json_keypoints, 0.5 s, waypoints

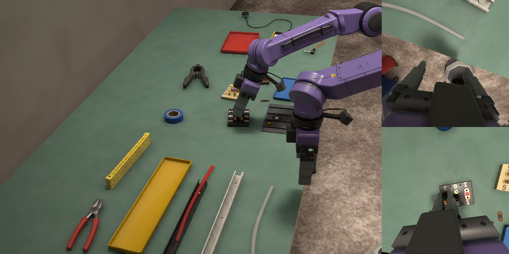R 719 -11 50, 36 4 -93, 4 -100 -3, 12. L 541 340 111, 0 0 -100, 0 -100 0, 94. Camera 644 1345 880, 14 -83 -55, -99 -13 -5
{"right": {"points": [675.6, -15.8, 162.0, 718.3, 4.9, 50.6, 719.4, -26.9, 49.7]}, "left": {"points": [540.6, 339.8, 231.1, 540.6, 282.8, 111.1, 540.6, 396.8, 111.1]}}

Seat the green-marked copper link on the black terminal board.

{"right": {"points": [676.2, -16.6, 151.0, 718.3, 3.6, 39.5, 719.4, -25.9, 38.5]}, "left": {"points": [540.4, 339.9, 231.1, 540.4, 282.9, 111.1, 540.4, 396.9, 111.1]}}
